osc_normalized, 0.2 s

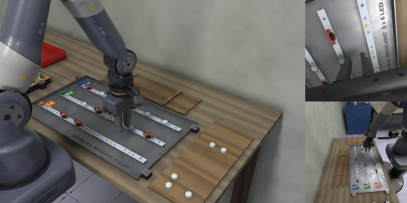R 372 -66 45, 0 1 -100, -100 1 0, 24. Base. Camera -195 -599 640, 67 50 -55, 60 -80 1

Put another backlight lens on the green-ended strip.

[-0.056, -0.275, -0.003, 0.000, 0.000, 0.000, 0.57, 0.000, 0.000, 0.000]
